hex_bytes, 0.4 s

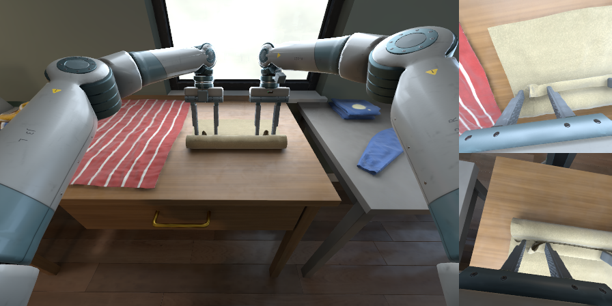R 135 367 542, -1 95 -30, -100 0 1, 50. L -88 368 544, -1 95 -30, 100 0 -1, 61. Base. Head 0 40. Camera 1196, 0 65 76, 100 0 0

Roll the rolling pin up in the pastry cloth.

8797BE5F27FA6897FB9B97AD8265F2805A587FC000800800800800800
